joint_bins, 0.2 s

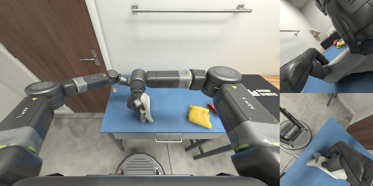R joints 86 16 -94 100 86 -79 -6, 367 -3 290, 0 -51 -86, -1 86 -51, 6, tips 14 29 126, 21 50 125, 4 50 126, -13 48 122, -28 49 109. L joints 78 27 -98 69 -20 43 88, 516 -18 291, 1 -51 -86, 0 86 -51, 6, tips 15 -31 124, 21 -52 126, 4 -52 126, -13 -47 122, -27 -70 109. Torso joints 342. Base. Head 0 48. Camera 78 1 773, 66 0 -75, 0 -100 0

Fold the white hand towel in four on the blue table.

130 117 124 119 130 132 131 0 128 128 128 128 128 128 128 128 128 128 128 128 128 128 128 126 135 129 128 128 134 124 0 128 128 128 128 128 128 128 128 128 128 128 128 128 128 128 127 128 128 128 128 128
